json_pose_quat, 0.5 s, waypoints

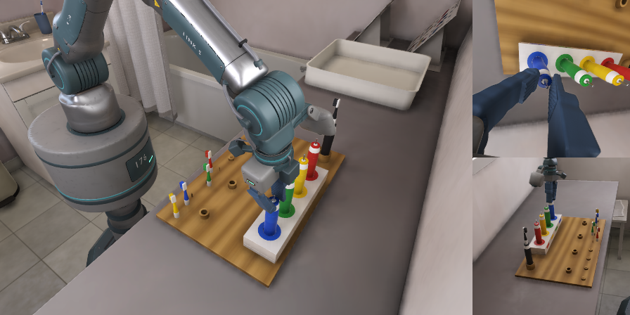R 635 -197 169, 10 22 -97, 45 86 24, 20. Camera 666 -603 616, -21 73 -65, 96 28 0
{"arm": {"position": [0.635, -0.197, 0.169], "rotation": [0.021, 0.238, 0.963, 0.121], "gripper": 0.020}}

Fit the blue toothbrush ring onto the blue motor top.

{"arm": {"position": [0.636, -0.196, 0.170], "rotation": [0.021, 0.244, 0.962, 0.121], "gripper": 0.035}}
